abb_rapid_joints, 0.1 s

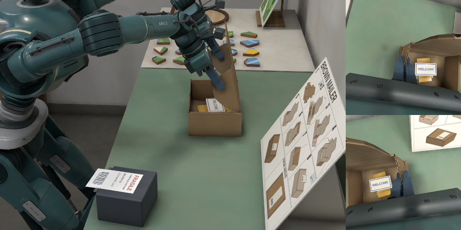R joints 121 27 -115 102 82 -61 70, 555 -86 162, 56 6 -83, 12 -99 1, 2. L joints 108 37 -99 104 74 -76 69, 549 129 165, 55 0 -84, -3 -100 -2, 2. Torso joints 337. Base. Camera 564 -1488 814, -9 88 -47, 100 9 -1
T_ROB_R: MoveAbsJ [120.6,27.3,-115.3,101.5,81.9,-61.3,70.5], vmax, fine, tool0;
T_ROB_R: g_MoveTo 2.3;
T_ROB_L: MoveAbsJ [108.2,36.6,-98.7,104.4,73.6,-76.1,68.7], vmax, fine, tool0;
T_ROB_L: g_MoveTo 2.3;
Set_torso [337.5];
Set_base [0.0,0.0,0.0];

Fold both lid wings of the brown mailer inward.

T_ROB_R: MoveAbsJ [121.1,26.3,-117.5,108.8,69.3,-62.7,91.4], vmax, fine, tool0;
T_ROB_R: g_MoveTo 0.3;
T_ROB_L: MoveAbsJ [107.1,35.6,-100.8,111.8,61.6,-78.9,88.4], vmax, fine, tool0;
T_ROB_L: g_MoveTo 0.2;
Set_base [0.0,-0.1,0.0];
